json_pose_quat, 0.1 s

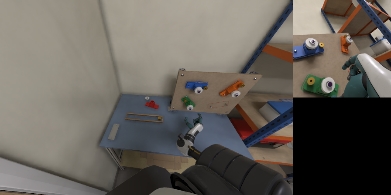R 270 -542 975, 83 -56 -2, -45 -69 56, 47, tips 16 5 122, 15 90 125, 6 44 75, -10 40 66, -21 39 60. Base. Head -30 42. Camera 63 -47 1544, 64 -37 -67, -50 -87 0
{"arm": {"position": [0.270, -0.542, 0.975], "rotation": [0.391, 0.713, 0.001, 0.582], "gripper": 0.047, "thumb": [0.016, 0.005, 0.122], "index": [0.015, 0.090, 0.125], "middle": [0.006, 0.044, 0.075], "ring": [-0.010, 0.040, 0.066], "little": [-0.021, 0.039, 0.060]}, "base": [0.000, 0.000, 0.000], "head": [-0.521, 0.732]}

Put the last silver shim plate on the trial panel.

{"arm": {"position": [0.264, -0.515, 0.977], "rotation": [0.392, 0.717, 0.081, 0.571], "gripper": 0.040, "thumb": [0.016, 0.008, 0.116], "index": [0.015, 0.085, 0.117]}}
